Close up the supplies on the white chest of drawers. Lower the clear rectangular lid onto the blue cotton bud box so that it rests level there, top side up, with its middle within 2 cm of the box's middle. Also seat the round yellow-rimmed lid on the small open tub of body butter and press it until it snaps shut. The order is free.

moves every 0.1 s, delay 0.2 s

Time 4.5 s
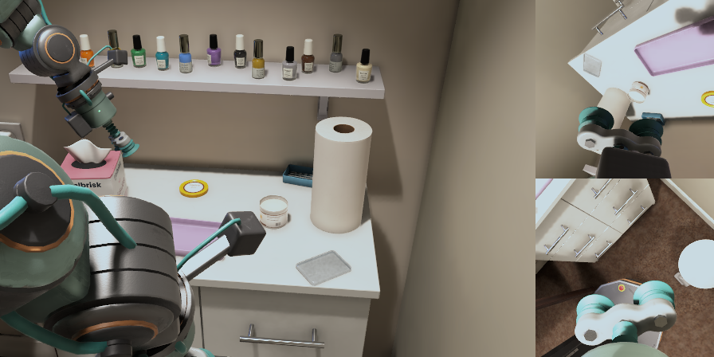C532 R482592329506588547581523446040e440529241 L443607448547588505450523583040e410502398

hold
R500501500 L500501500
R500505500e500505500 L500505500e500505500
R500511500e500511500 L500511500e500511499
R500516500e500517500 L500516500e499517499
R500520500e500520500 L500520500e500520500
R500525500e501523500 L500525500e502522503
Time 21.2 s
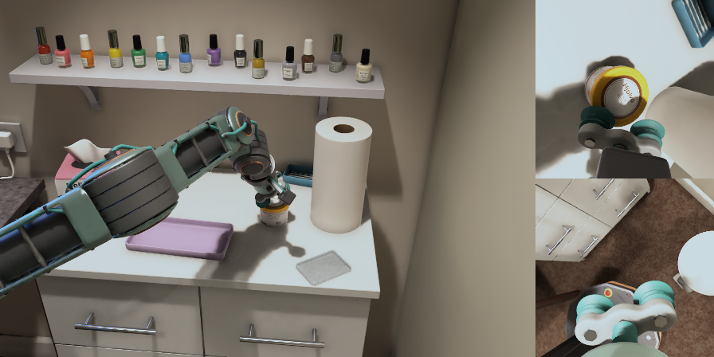C532 R482644329506588547581523446040e440581241 L506656487522584550587460528040e459594395

L525503458492486501500
L525505459492486501500
L525506459492486501500
L525508460493485501500
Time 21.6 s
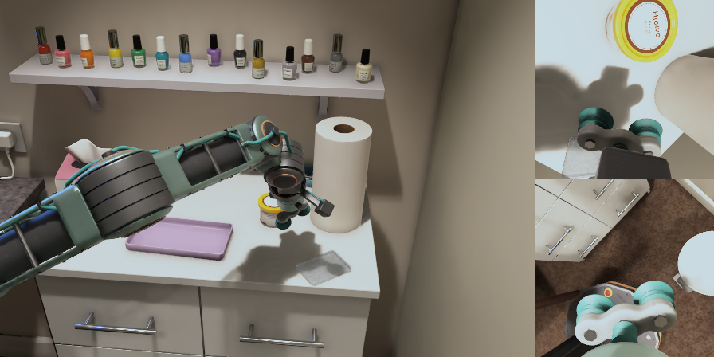C532 R482644329506588547581523446040e440581241 L518658467510590542578467552040e458593393

L524509461494485501500
L521510466494487502500
L516510473495489502500
L511509482497492501500
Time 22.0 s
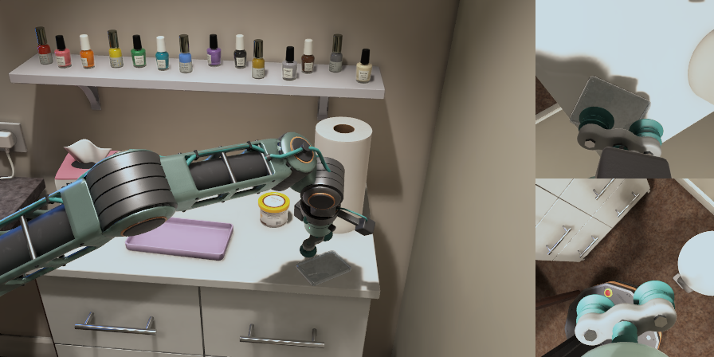C532 R482644329506588547581523446040e440581241 L527661452501593536567473569040e459594395

L507506489498495500500
L503503495
L500501499499499500500
hold
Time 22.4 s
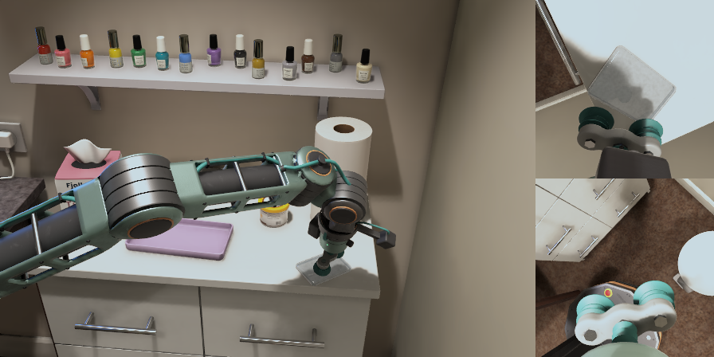C532 R482644329506588547581523446040e440581241 L531665445496595532560477577040e461598399

hold
L500506501
L499512502500501500500
L499515503
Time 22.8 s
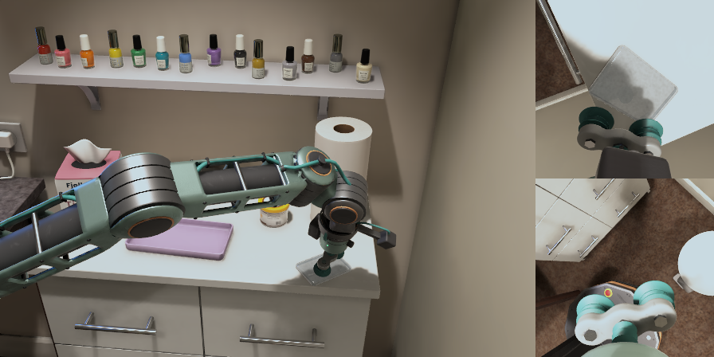C532 R482644329506588547581523446040e440581241 L531666445496595531560478577040e461599399

L499514504
L498514505
L498514506
L499512506
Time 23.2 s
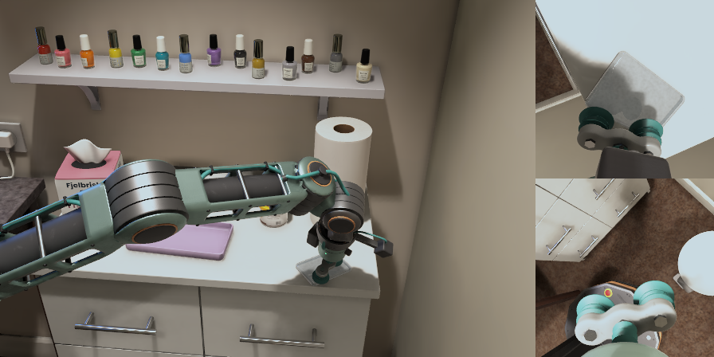C532 R482644329506588547581523446040e440581241 L531672447496595531560478577040e462601399

L500510506
L499508504
L499506503
L500505502
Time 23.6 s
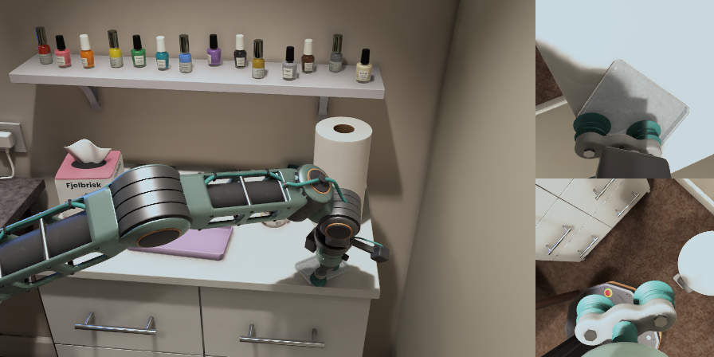C532 R482644329506588547581523446040e440581241 L530676449496595531560478577040e463603400

hold
hold
L500502500500500501460
hold
L500503501
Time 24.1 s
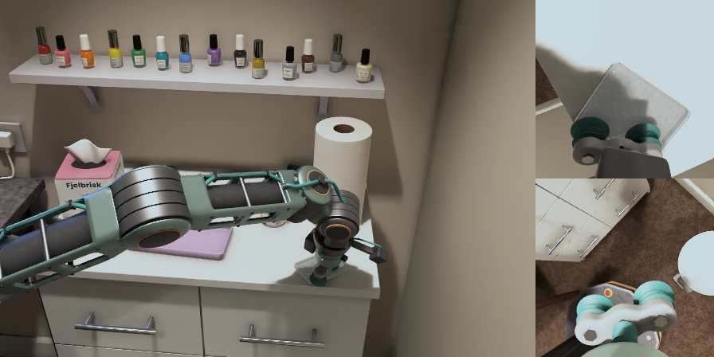C532 R482644329506588547581523446040e440581241 L530676450496595531560478577040e463604401

hold
hold
hold
hold
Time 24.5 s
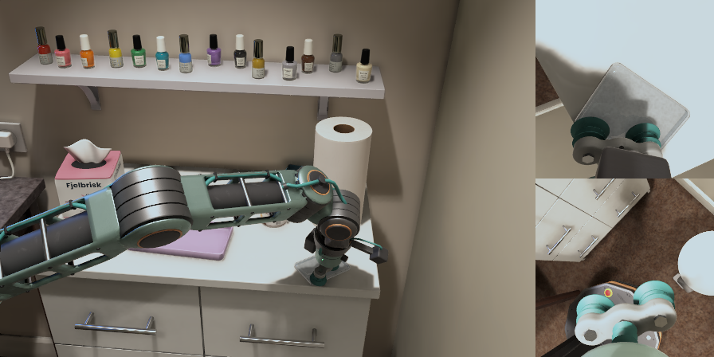C532 R482644329506588547581523446040e440581241 L530676450496595531560478577000e463604401

hold
hold
hold
L500502500
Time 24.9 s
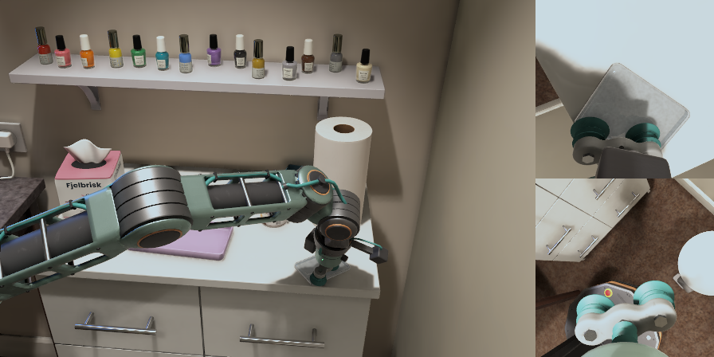C532 R482644329506588547581523446040e440581241 L530676450496595531560478577000e463604401

L500499500
L500496500
L500492499
L500489498
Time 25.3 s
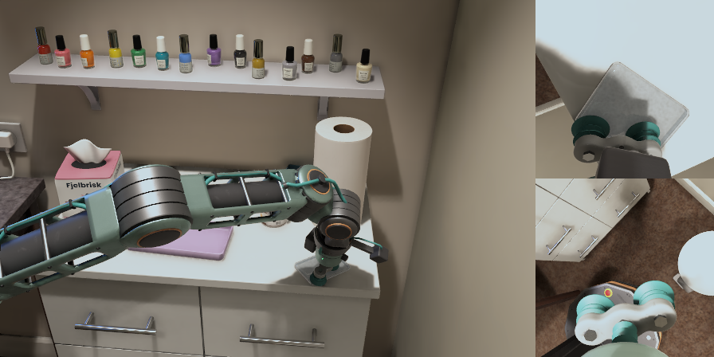C532 R482644329506588547581523446040e440581241 L530676450495595531560478577000e463603401

L501488497
L501490496
L500494498
hold
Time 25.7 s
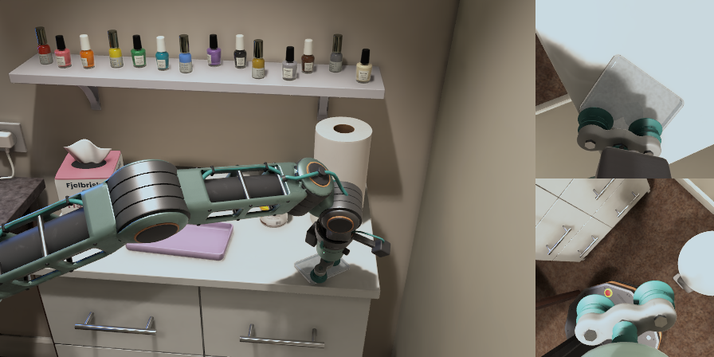C532 R482644329506588547581523446040e440581241 L530671449495595531560478577000e462601401

L500500500
hold
L499501500500500500540
L495503502500499500500
L492505503500498499500
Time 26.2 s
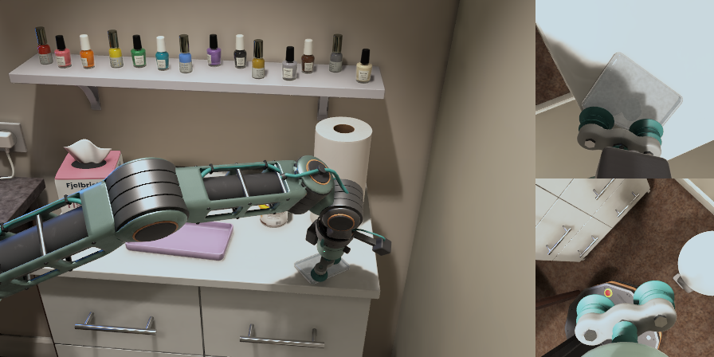C532 R482644329506588547581523446040e440581241 L530670448495595531560478577000e462601400

L493507504500498499500
L497510506
L499511507
L499510506
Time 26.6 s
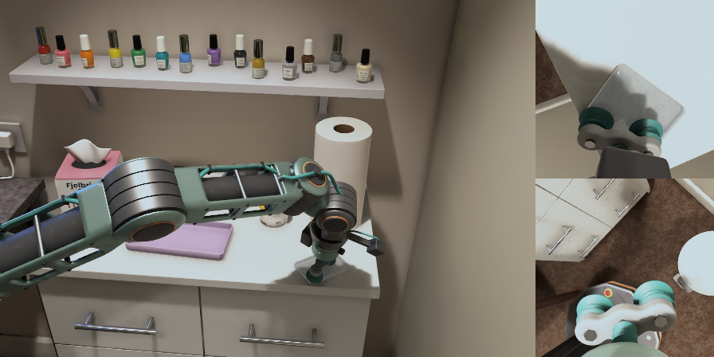C532 R482644329506588547581523446040e440581241 L528673450495595531558478578040e462600400

L499509504
L499507502
L500505501
hold
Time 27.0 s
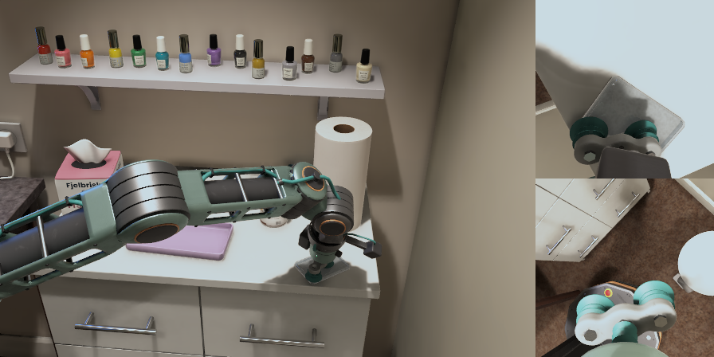C532 R482644329506588547581523446040e440581241 L527676452495595531558478578040e462602401

hold
L500503500501500501460
hold
L500503500500500500500
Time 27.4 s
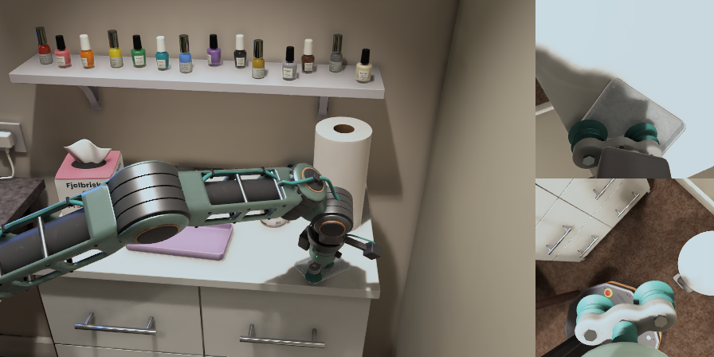C532 R482644329506588547581523446040e440581241 L527677452495595531558478578040e462602401

hold
hold
hold
hold
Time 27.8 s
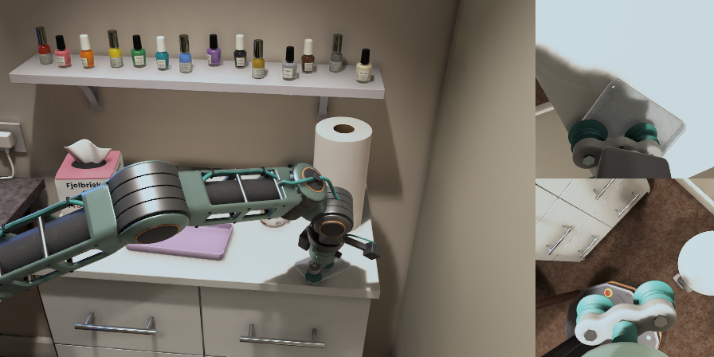C532 R482644329506588547581523446040e440581241 L527677452495595530558478578000e462602401

hold
hold
hold
L500501500
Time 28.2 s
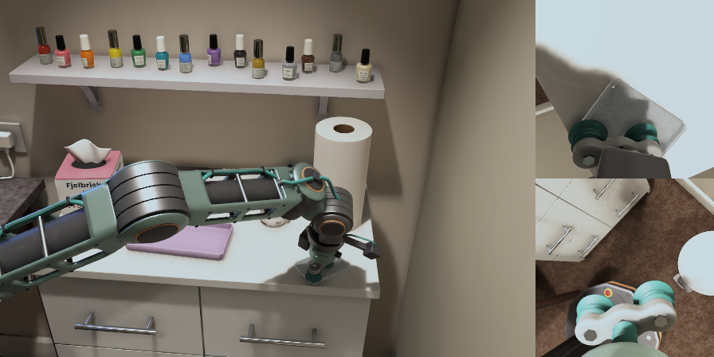C532 R482644329506588547581523446040e440581241 L527677452495595530558478578000e462602401

L500497500
L500493500
L501488498
L500487497
L500489496
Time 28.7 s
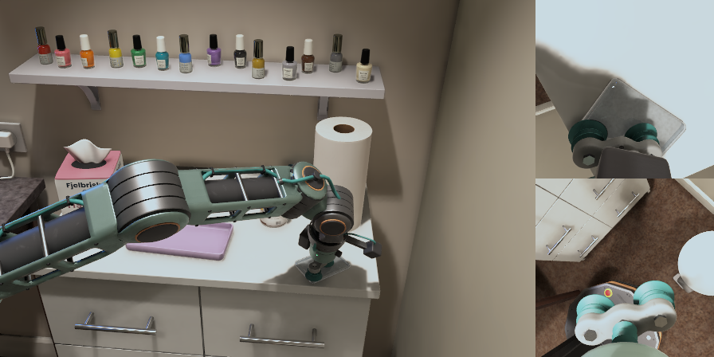C532 R482644329506588547581523446040e440581241 L527675452495595530558478578000e462601401

L501493497502500500500
hold
hold
hold
